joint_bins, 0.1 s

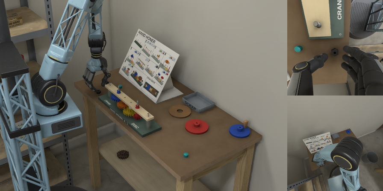R joints -5 26 39 133 -30 31 -115, 410 288 59, -3 -1 -100, -100 -4 3, 44, tips 0 -35 176, 30 32 178, 0 33 178, -30 32 178. Torso joints 494. Base. Camera -332 -1745 1321, 39 76 -53, 89 -46 0

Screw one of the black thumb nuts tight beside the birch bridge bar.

128 129 128 128 127 128 128 74 128 128 128 128 128 128 128 128 128 128 128 128 128 128 128 128
